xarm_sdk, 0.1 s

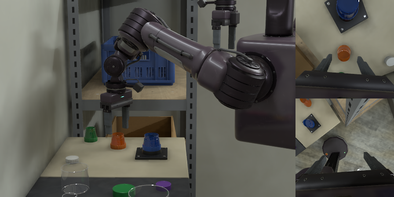R 301 -225 323, 0 0 -100, 0 -100 0, 110. L 572 11 69, 0 0 -100, 8 100 0, 74. Base. Camera -328 1260 504, 52 -83 -21, -85 -53 -1
right.set_servo_cartesian([301.1, -225.0, 323.1, -179.8, 0.1, 0.0])
right.set_gripper_position(850)
left.set_servo_cartesian([572.4, 11.1, 68.8, -179.9, 0.0, 175.7])
left.set_gripper_position(571)
base.move(0.0, 0.0, 0.0)

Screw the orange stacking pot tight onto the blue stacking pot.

right.set_servo_cartesian([300.8, -225.3, 323.1, -179.9, 0.1, 0.0])
left.set_servo_cartesian([572.4, 10.5, 52.8, -179.9, 0.0, 175.6])
base.move(0.1, 0.0, 0.0)
